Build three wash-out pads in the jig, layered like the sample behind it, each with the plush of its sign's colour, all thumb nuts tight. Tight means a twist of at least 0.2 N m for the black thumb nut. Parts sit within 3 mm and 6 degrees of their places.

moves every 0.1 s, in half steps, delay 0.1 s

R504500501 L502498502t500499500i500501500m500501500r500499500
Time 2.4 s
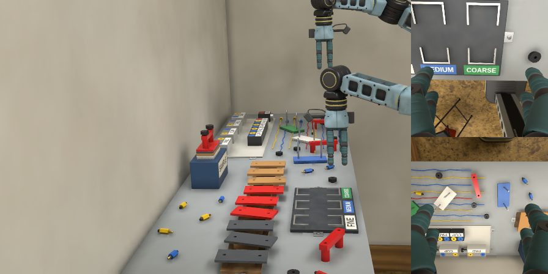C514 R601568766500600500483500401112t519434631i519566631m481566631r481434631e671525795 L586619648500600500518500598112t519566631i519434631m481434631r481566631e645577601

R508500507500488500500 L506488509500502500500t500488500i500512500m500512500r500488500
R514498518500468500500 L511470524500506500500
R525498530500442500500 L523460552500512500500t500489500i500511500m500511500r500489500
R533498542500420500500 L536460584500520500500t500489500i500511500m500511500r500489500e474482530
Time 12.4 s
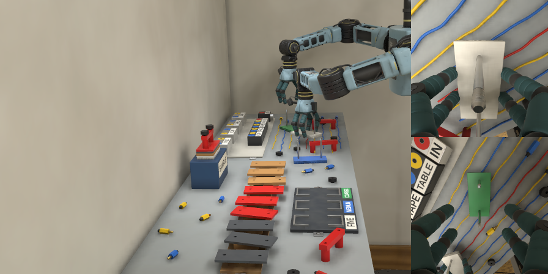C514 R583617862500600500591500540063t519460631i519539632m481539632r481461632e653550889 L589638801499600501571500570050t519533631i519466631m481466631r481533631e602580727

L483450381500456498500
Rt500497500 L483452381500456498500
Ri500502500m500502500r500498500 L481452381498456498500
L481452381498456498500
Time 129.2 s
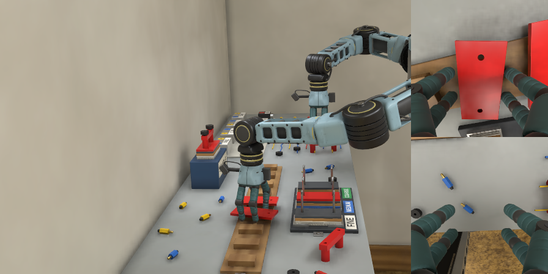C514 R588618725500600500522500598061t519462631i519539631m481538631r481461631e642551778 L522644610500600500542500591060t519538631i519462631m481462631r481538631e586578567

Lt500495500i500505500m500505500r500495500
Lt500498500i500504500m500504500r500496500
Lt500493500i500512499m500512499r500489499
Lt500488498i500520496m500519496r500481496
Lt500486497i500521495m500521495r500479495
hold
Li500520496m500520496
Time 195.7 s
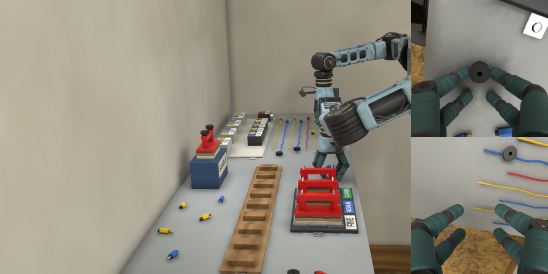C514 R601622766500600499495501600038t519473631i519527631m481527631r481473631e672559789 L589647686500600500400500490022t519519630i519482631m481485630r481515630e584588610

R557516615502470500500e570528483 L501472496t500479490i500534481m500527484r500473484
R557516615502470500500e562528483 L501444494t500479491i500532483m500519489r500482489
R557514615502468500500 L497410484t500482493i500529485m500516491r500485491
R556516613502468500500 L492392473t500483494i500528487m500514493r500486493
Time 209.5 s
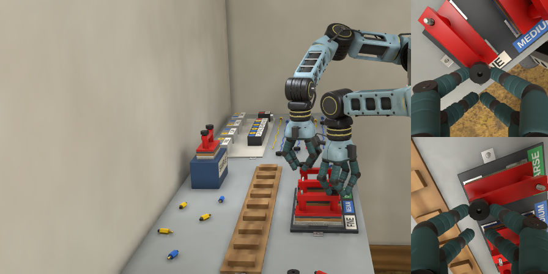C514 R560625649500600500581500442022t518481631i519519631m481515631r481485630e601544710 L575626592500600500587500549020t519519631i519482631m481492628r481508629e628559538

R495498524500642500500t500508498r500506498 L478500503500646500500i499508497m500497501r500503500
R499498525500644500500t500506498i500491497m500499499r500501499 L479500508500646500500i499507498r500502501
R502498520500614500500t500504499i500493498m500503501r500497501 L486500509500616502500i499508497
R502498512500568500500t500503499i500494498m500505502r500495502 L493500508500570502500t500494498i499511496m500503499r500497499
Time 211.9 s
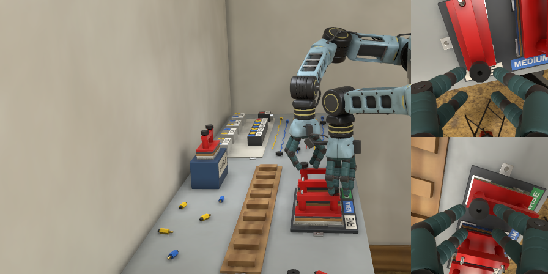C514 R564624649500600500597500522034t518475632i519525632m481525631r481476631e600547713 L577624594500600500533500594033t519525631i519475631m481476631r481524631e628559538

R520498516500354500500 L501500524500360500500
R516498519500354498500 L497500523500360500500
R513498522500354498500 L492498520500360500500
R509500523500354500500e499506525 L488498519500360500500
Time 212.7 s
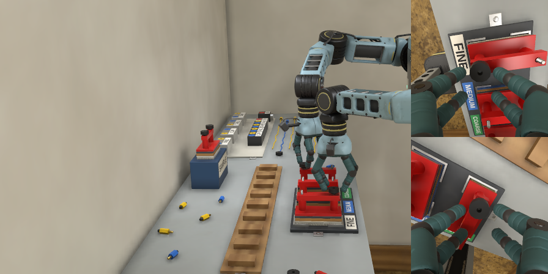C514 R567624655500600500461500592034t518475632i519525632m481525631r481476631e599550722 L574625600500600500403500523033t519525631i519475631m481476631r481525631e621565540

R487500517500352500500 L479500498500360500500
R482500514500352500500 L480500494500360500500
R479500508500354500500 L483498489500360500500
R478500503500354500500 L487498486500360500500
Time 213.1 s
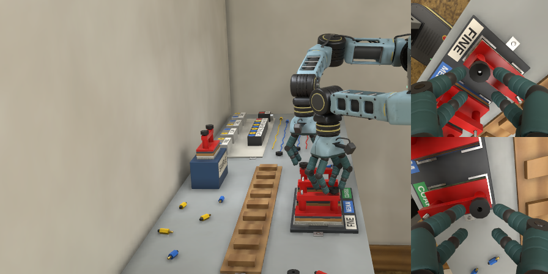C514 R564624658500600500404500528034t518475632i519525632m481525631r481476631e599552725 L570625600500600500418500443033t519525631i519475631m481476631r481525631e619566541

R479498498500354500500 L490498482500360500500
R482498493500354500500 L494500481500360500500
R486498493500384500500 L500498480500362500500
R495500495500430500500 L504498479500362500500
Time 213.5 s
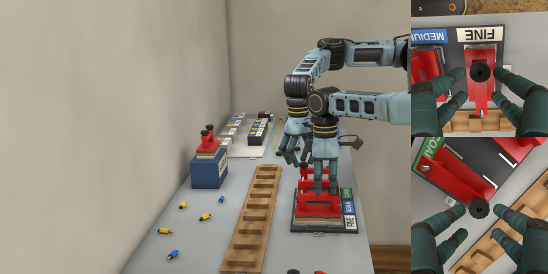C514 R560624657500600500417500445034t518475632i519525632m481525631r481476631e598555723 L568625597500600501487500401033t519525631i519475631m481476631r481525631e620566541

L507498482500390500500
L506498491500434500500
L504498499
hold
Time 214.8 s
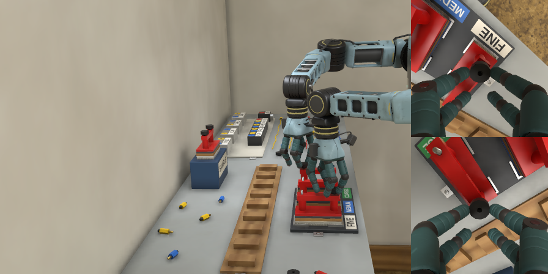C514 R560625657500600500429500429022t518481631i519519631m481519631r481482630e598556722 L568625594501600499545499411023t519520631i519481631m481482630r481517631e621564540

R515500511498596500500i500470485r500522488 L499498515500590500500t500478490i500533482m500521488r500479487
R520500510498630500500t500517493i500474487m500488494r500511494e501486512 L501498522500624500500t500479491i500532483m500517491r500483490
R524500507498644500500t501514495i500478491m500493497r500507497 L503498524500636500500t500481492i500530484m500515492r500485492
R525500503500646500500t501512495i500481492m500495498r500504498 L507498523500640500500t500481493i500529486m500514493r500486493
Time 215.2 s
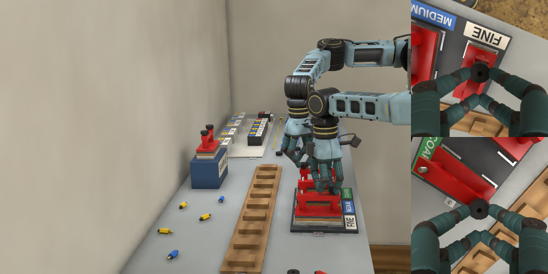C514 R561625658500600500406500466019t518483630i519517631m481506626r481495626e598555724 L568625596500600500505500400019t519518630i519483630m481495626r481505626e620566541

R526500499500648500500t501511496i500483493m500497498r500502499 L513498522500640500500t499482493i500528486m500513493r500487493
R523500493500648500500t500510497i500485494m500498499r500501500 L516498519500640500500t499483494i500527488m500512494r500488494
R520500488500648500500m500499500r500501500 L520498516500640500500t499484494i500525489m500510495r500489495
R517500484500648500500 L521498512500640500500t500486495i500523490m500508496r500491496
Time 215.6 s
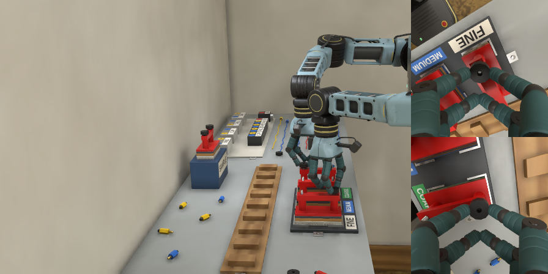C514 R565625658500600500414500551019t519482630i519518631m481507627r481494626e599552725 L569625599500600500429500429019t519518630i519483631m481494626r481505626e619567541

R512500481498648500500m500498499e502484479 L522498508500640498500t500487496i500522491m500507497r500493497
R508500480498646500500t500510497i500486495m500498499r500501499 L523500503500640498500t500488496i500520492m500505498r500494497e507488494
R504500479500646500500 L522500499500640500500t500489497i500519493m500504499r500496498
R497500478500646500500t500509497i500488495m500500499r500499500 L521498494502638500500t500490497i500517494m500503499r500497499
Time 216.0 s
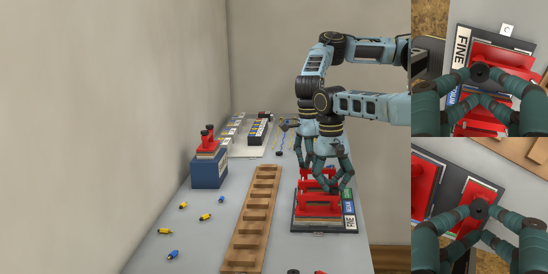C514 R567625654499600500485500599020t518482631i519518631m481508627r481494627e599550722 L573625600500600499400500505020t519518630i519482631m481494627r481506627e619566541

R492500479500648500500 L520498490500638500500t500491497i500516494m500502499r500498499
R488500482498648500500i500487495r500501500 L518500486500640500500t500493498i500514495m500500499r500500499
R485500487498648500500t500510497i500484494m500497499r500503499 L515500483500640500500t500494499i500512496m500498501r500502501
R482500492498646500500t500512496i500481492m500494498r500507497 L510500481500640500500t500495499i500511497m500497501r500503501
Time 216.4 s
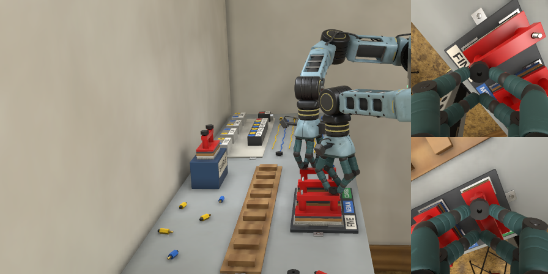C514 R566625650500600500566500575020t518482630i519518631m481508626r481493627e599549716 L576625599500600500437500577020t519518630i519482631m481493627r481506627e623563539

R479500496500646500500t500513496i500480492m500493498r500507497 L504500481500640500500t500494498i500512496m500498501r500501501
R480500500500646500500r500506497 L500500480500640498500i500511496r500501500
R479500506500646500500t501511496i500482493m500496498r500504498 L496500480500640498500t500495499i500510497m500498501r500502501
R480500510500646502500t501510497i500484494m500498499r500502499 L492500483500640500500
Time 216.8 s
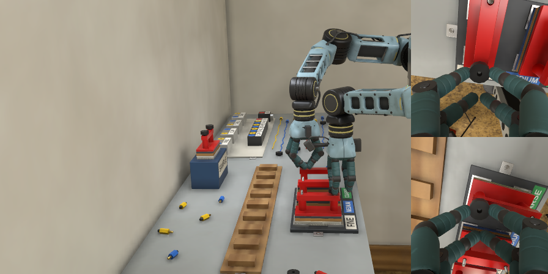C514 R563625649500600500600500497019t518483630i519518631m481507627r481494626e599548713 L577625595500600500515500599021t519518631i519481631m481491628r481508628e626560538

R482500514498648502500t501509497i500486495m500500499r500500499 L488500484500640500500t500493498i500512496m500501500r500499500
R486500519498648502500t500508498i500487496m500501501r500499501e503484495 L485500489500640500500r500498499
R490498522498648500500t500507498i500488496m500501501r500499501e504480499 L482500492500640500500t500494498i500511497m500501500r500499500
R495500526498646500500t500508497e504476497 L479500496500640500500t500495498i500510497m500499500r500501500
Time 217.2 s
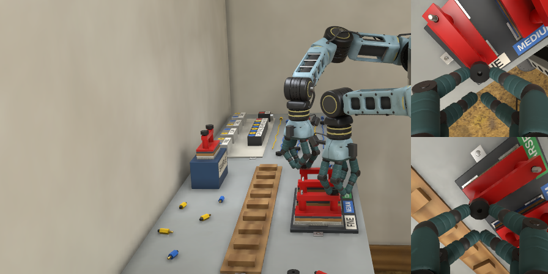C514 R559625650499600500561500421020t519482631i519518631m481508627r481493627e600546712 L575625592500600500583500555021t519518631i519482631m481490628r481509628e627560538

R499500525500638500500 L480500500500640500500t500496499i500509498m500497501r500503501
R502500518500598500500t500507498i500489496m500501500r500499500 L481500506500640500500i500508498
Rt500506498m500502500 L482500510500632500500t500493498i500510497m500501500r500499500
Rm500501500 L488500509500594500500t499492497i500513495m500504498r500496498
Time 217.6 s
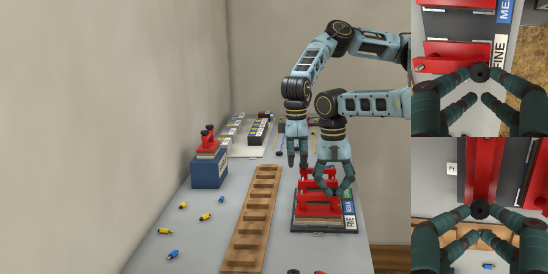C514 R558625654500600500486500401020t518483630i519519631m481508628r481492628e601542712 L571625591500600500597500475021t519519631i519482631m481489629r481510629e625561538

Rt500507498i500488496
Rt500509497i500485495m500497499r500503499 Lm500502499r500498499
Rt500510497i500483494m500495498r500505498 Lt500491497m500502499r500499499
Lt500489497i500516494m500504499r500496499
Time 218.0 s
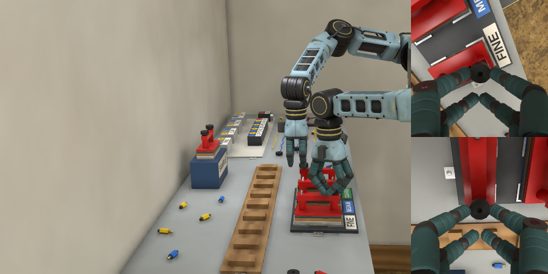C514 R558625654500600500479500402020t518482630i519519631m481509628r481492627e601542712 L569625592501600500579500438020t518519631i519483631m481492627r481507627e624563539

Rt500507498i500488496m500498499r500502499 Lt500491498i500513496
Rt500502499i500496499m500501500r500499500 L502498502t500497500i500504499m500501500r500499500
R500498502t500499500i500501500m500502501r500498501 Lt500501500i500499500m500498500r500502500
Rt500497500i500503500m500504501r500496501 L502498502t500504500i500497500m500496500r500504500
Rt500495500i500505500m500506501r500494501 Lt500505499i500495499m500494500r500506500
R502498502t500493500i500506500m500511502r500488502 Lt500506499i500494499m500488502r500512502
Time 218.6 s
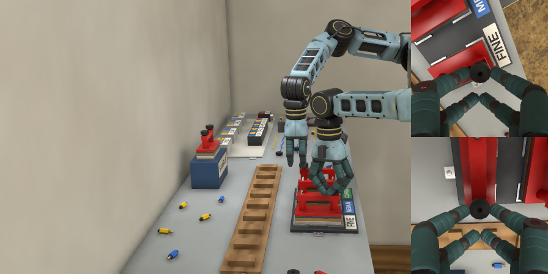C514 R558625654500600500479500402023t518481631i519520631m481509628r481492627e601542712 L569625592501600500579500439024t519521631i519481631m481491628r481508627e624563539

Rt500496500i500504500m500512502r500487502 Lt500502500i500495500m500488503r500513503
Ri500502500m500510502r500489502 Li500497500m500489503r500511503
Rm500507502r500492502 Li500499500r500507502
L502498502m500496501r500504501
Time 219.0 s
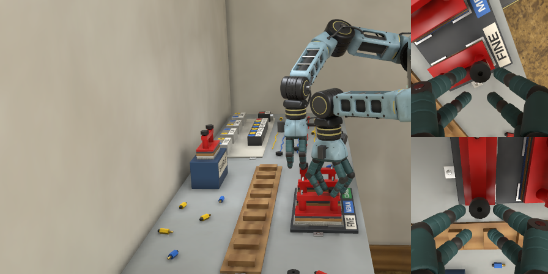C514 R558625654500600500479500402034t518475631i519525631m481520630r481480629e601541712 L569625592500600500579500439033t519525631i519475631m481480630r481520630e624563539

R502498502500494500500 L502496502500494500500
R503498495500452500500 L508496498498456500500r500502500
R503498487500404500500m500501500 L515496495498410500500m500499500
R506498480500370500500 L523498495498376500500
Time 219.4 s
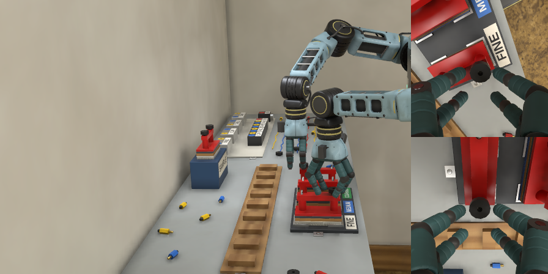C514 R558625654500600500486500401034t518475631i519525631m481524631r481476631e601542712 L569625592501600500583500444033t519524631i519475631m481476631r481523631e624562539

R510498480500358500500 L524498497500364502500
R517498482500354500500 L525500503500360502500
R519498486500352500500 L524500507500360500500
R522500489500352500500 L521498514500360500500
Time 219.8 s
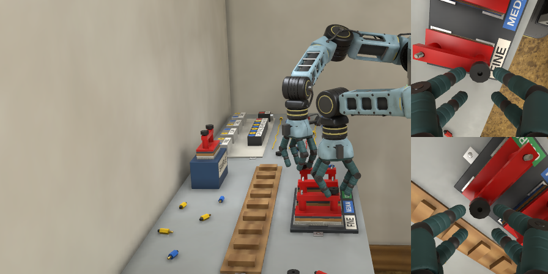C514 R559624651500600500562500422034t518475631i519525631m481524631r481476631e600545711 L573625591500600500599500517033t519524631i519475631m481476631r481524631e627560538

R523500493500354500500 L520498516500360500500
R526500499500354500500 L516498519500360500500
R525500503500354500500 L512498520500362500500
R524498509500352500500 L509498523500362500500
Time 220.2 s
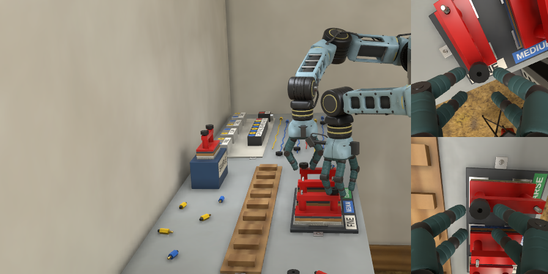C514 R563625649500600500600500498034t518475631i519525631m481524631r481476631e599548713 L576625593500600500553500585033t519524631i519475631m481476631r481525631e627560538

R523498514500352500500 L503498524498362500500
R520500518500354500500 L499500523498360500500
R517500521500354500500 L494500522498360500500
R511500522500354500500 L490500520500360502500e475514509
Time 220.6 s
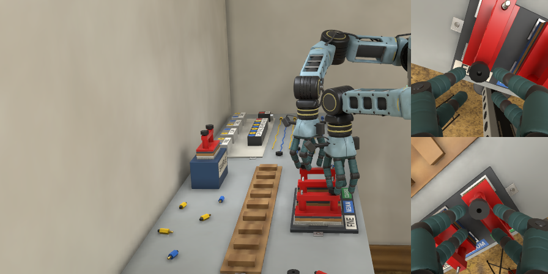C514 R566625651500600500565500576034t518475631i519525631m481524631r481476631e599549717 L577625597500600500473501596033t519524631i519475631m481476631r481525631e625562539

R507498525500352500500 L487498517500360502500e477510509
R501498524500354500500e500506520 L484498513500360502500e480508510
R497498523500354500500 L484498510500360500500
R490500522500354500500 L481498506500360500500
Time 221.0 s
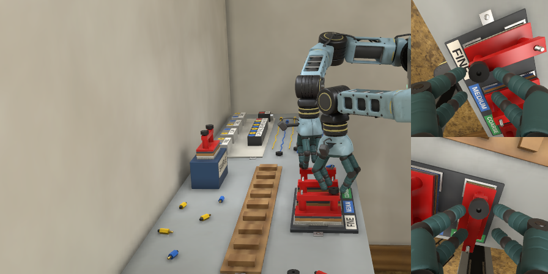C514 R567625654500600500483500599034t518475631i519525631m481524631r481476631e599551722 L574625600500600500411500545033t519524631i519475631m481476631r481525631e621564540

R488500519500352500500 L480498500500360500500
R483500516500352500500 L481498496498362500500
R482498512500352502500 L484500491498362500500
R481498506500354502500 L485500489498362500500
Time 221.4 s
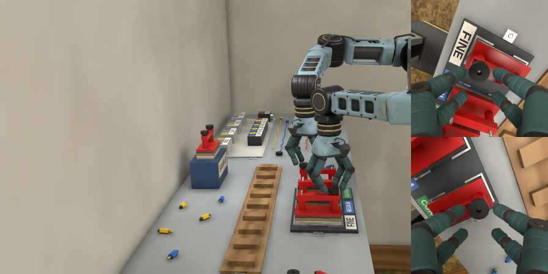C514 R565625658500600500413500550034t518475631i519525631m481524631r481476631e599553725 L570625600500600500407500463033t519524631i519475631m481476631r481525631e619566541

R480498502502354502500 L488498484500360502500
R481500496502354500500 L492498481500360502500
R482500492502360500500 L496498480500360500500
R489498494500402500500 L502498479500360500500
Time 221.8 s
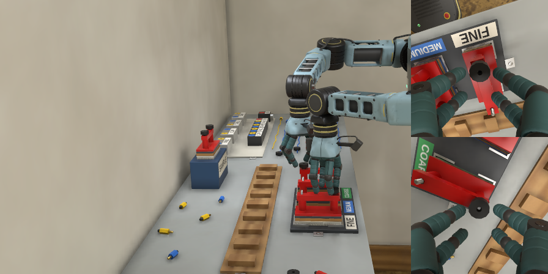C514 R561625658500600500406500465034t518475631i519525631m481524631r481476631e598555724 L568625598500600500465500407033t519524631i519475631m481476631r481525631e619566541

R495498497500448500500 L504498481500368500500
L505498487500408500500
L505498495500452500500
hold
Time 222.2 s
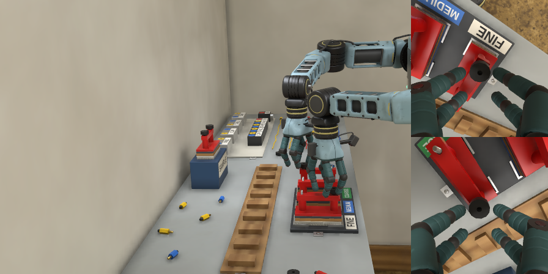C514 R559625657500600500430500428034t518475631i519525631m481524631r481476631e598556722 L568625594500600500539500408033t519524631i519475631m481476631r481525631e622564540

hold
hold
Rt500504500i500495500m500496500r500504500 L502500502t500496500i500504500m500504500r500496500
R504500501
Rt500504500i500495500m500496500r500504500 Lt500496500i500504500m500504500
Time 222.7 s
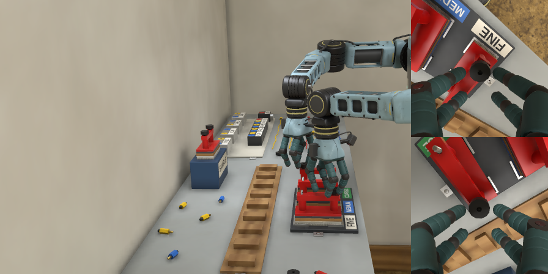C514 R559625657500600500430500429032t518476631i519525631m481524631r481476631e598556722 L568625594500600500545500411032t519524631i519475631m481476631r481524631e622564540

R502502502498500500500t500504500i500495500m500496500r500504500 L502500502t500496500i500504500m500504500r500496500
Rt501500500i500499500m500499500r500501500 Lt500501500i500504500m500504500r500496500
R503502504498508500500t500508498i500487496m500488496r500512496 L503500504500508502500t500497499i500504499m500504499r500497499
R509500506500548500500t500518492i500472486m500473487r500527487 L500500510500546502500t500487495i500519492m500519492r500482493
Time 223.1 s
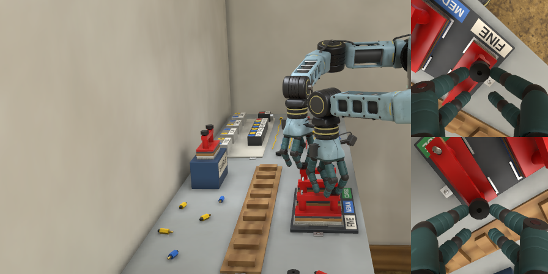C514 R559625657500600500430500429024t518480631i519520631m481520631r481481631e598557722 L568625594500600500545500411024t519520631i519480631m481481631r481519631e622564540

R517500511500596500500t500527486i500460475m500462476r500538476e499486506 L499500516498590500500t500476489i500532483m500531483r500469483
R522500510500630500500i500462476m500471481r500529481 L501500522498624500500t500476489i500534481m500530482r500470483
R526498507500644500500t500524489i500464479m500478487r500522487 L503500524500636500500t500475488i500535479m500522486r500478486
R527498503498648500500t500522491i500466481m500480489r500519489 L509498525500640500500t500477489i500535480m500520487
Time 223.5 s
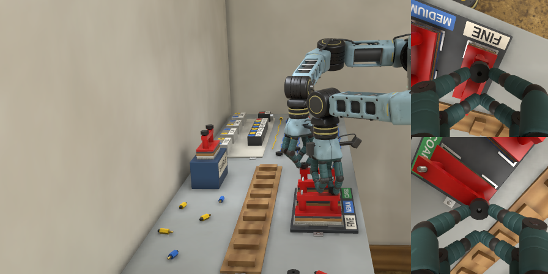C514 R561625658500600500406500466018t518483629i519517630m481505625r481495625e598555724 L568625596500600500505500400019t519518630i519482630m481495625r481506625e620565541

R526498499500648500500t500521491i500467482m500482490r500518490 L513498522500640500500i500533481m500518488r500481488
R523498493500648500500t500520492i500468483m500483490r500517490 L516498519500640500500t500479490i500532482m500517489r500482489
R522500487500648498500t500518493i500471486m500485492r500515492 L520498516500640500500t500479491i500531483m500516490r500483490
R517500484498648500500t501517493i500473487m500488493r500513493e501488484 L521498512500638500500t500480491
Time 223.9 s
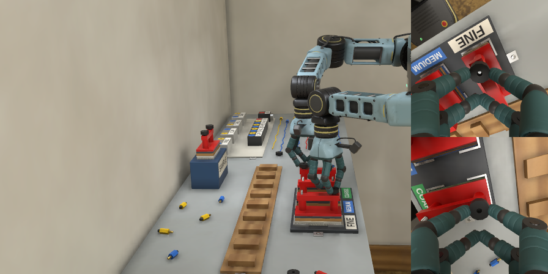C514 R565625657500600500414500550019t518482630i519517630m481505626r481495626e599553725 L569625599500600500429500430019t519518630i519482630m481495625r481506625e619566541

R514500481498646500500t501516495i500475489m500489495r500511495e502486479 L524498507500638500500i500530484m500516491e505492497
R508498480498646500500t501514495i500477490m500491495r500509495 L523498503500640500500e509488494
R504498479498648500500i500478491m500492496r500509496 L524498499500640500500
R498500480500648500500t500512496i500479492m500493497r500507497 L523500493500640500500r500484491
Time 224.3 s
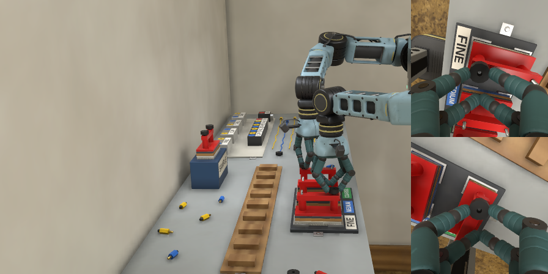C514 R568625654500600500484500599019t519482630i519518630m481506627r481494627e599550722 L573625601500600500400500505019t519518630i519482630m481495625r481506626e620565541

R494500481500648500500i500481493m500495498r500505498 L520500490500640500500
R488500484498648500500t500510496i500483493m500496498r500504498 L518498486500640500500
R485500487498648500500t500510497i500484494m500497499r500503499 L513498483500640500500
R481500490498646500500t500509497i500486495m500499499r500501499 L508498482500638500500t500481492i500529485m500515491r500485491
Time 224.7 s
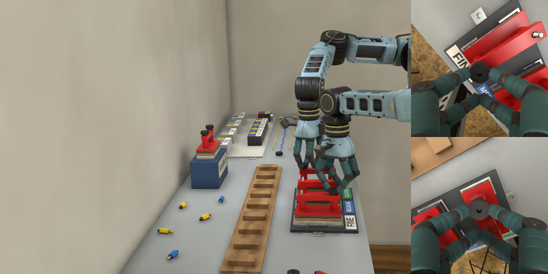C514 R566625650500600500566500575019t518482630i519518631m481506627r481494627e599549717 L576625599500600500437500578019t519518630i519482630m481495626r481506626e623563539

R480500494498646500500 L504498481500638500500m500514491
R480500500498646500500t500508498i500487496 L500500480500640500500
R479500506498648500500i500486495 L496500480500640500500m500514492r500485492
R480500510500648500500t500510497i500485495m500497499r500503499e505488485 L492498483500640500500
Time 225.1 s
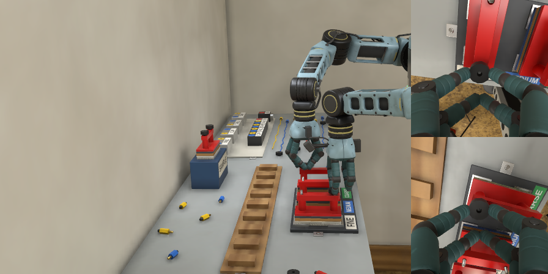C514 R563625649499600500600501497020t518481630i519518631m481507627r481493627e599549713 L577625595500600500515500599019t518518630i519482630m481495626r481506626e626561538

R483500516500648500500i500484494e503486487 L489498486500640500500
R486500519500646500500e505484493 L485498489500640500500
R490500522498646500500i500485495 L482500492500640500500
R495500526498646500500 L481498496500640500500
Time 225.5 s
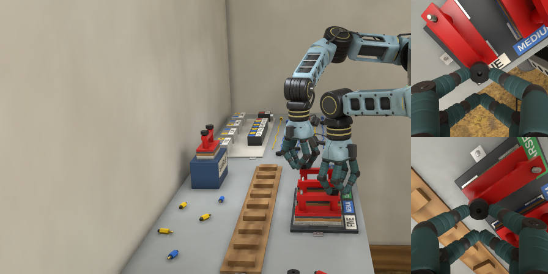C514 R559625650500600500561500421020t518482631i519518631m481507627r481493627e600546712 L575625592500600500583500555019t518518630i519482630m481495626r481506626e627560538

R499500525498640500500t501508497i500487495m500499499r500501499 L480498500500640500500
R502500518500598500500m500499500r500501500 L481500506500640500500
R504500509500552500500t500507498i500488496m500501500r500499500 L482500510500632502500
R503500505t500508498i500486495m500499500r500501500 L489498508500594502500
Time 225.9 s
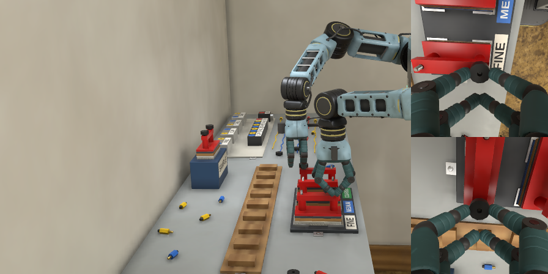C514 R558625654500600500485500401020t519482630i519518631m481507627r481493627e601543713 L571625591500600500597500475019t518518630i519482630m481495626r481506626e625561538

Rt500509498i500485495m500497499r500503499
Rt500510497i500484494 L501498504498516500500
Rt500509497i500485495
Rt500507498i500487496m500500499r500501500 Lt500482493i500528486r500486492
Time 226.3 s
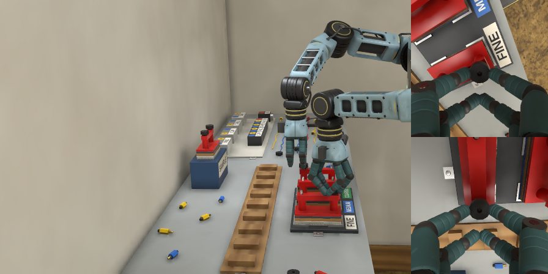C514 R558625654500600500478500402020t518482631i519518631m481507627r481493627e601542713 L569625592500600500579500438019t518518630i519482630m481495626r481506626e624563539

Rt500506498i500489496m500502500r500498500
Rt500505499i500490497m500503501r500497501
Rt500504499i500491497m500503501r500496501 L502500502
Rt500502500i500495499m500501501r500499501 L502498502t500491497i500515494m500507496r500493496
R502498502t500501500i500499500m500499500r500502500 Lt500499500i500499500m500499500r500499500
Rt500498500i500502500m500500499r500500499 L502496502t500502500i500498500m500498500r500502500
R502496502t500496500i500504500m500503500r500498500 Lt500504500i500496500m500496500r500504500
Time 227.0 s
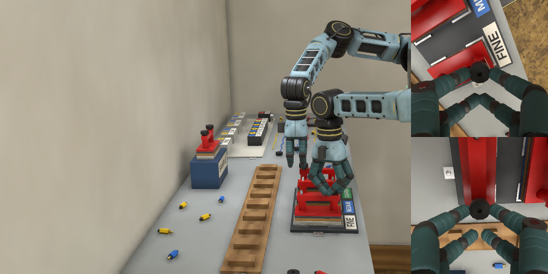C514 R558625654500600500479500402022t518481631i519519631m481509628r481491628e601543713 L569625592500600500578500438022t518519630i519481630m481494626r481507626e624563539

R504498497500474500500t500493500i500506500m500509501r500489501 L506496501500474500500t500504500i500497500m500497500r500504500
R504498489500426500500m500512503r500487503 L512496498500430500500
R505498483500384500500t500498500i500503500m500511503r500488503 L520498496500390500500t500501500m500491502r500508502
R508498480500360502500m500508502r500492502 L523498495500368500500t500501501i500499501m500489504r500511504
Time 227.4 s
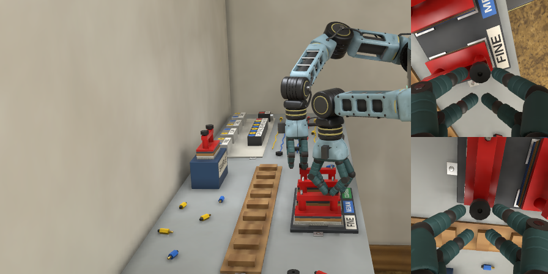C514 R558625653500600500503500400034t518475631i519525631m481517629r481482630e600543713 L570625592500600500591500458029t518523630i519478630m481491626r481511626e624562539

R512498481500354502500m500505501r500495501 L524498499500362502500i500498501m500488504r500511504
R517498484500352502500 L525498503500360502500t500501501m500491503r500509503
R520498488500352500500 L522500510500360500500m500494501
R523500491500354500500m500502500 L521500514500360500500m500496501r500504501
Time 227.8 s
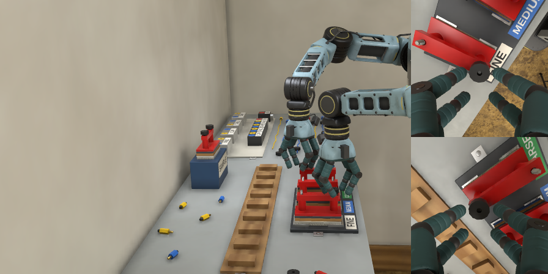C514 R560625650499600500578500437033t518476631i519525631m481523631r481476631e600547712 L574625592499600500593501537032t518524631i519476631m481479630r481522630e627560538

R525500495500354500500 L518498517500360500500
R525500501500354500500 L514498519500360500500
R526498507500352502500 L511498522500360500500
R525498511500352500500 L507500525500362500500
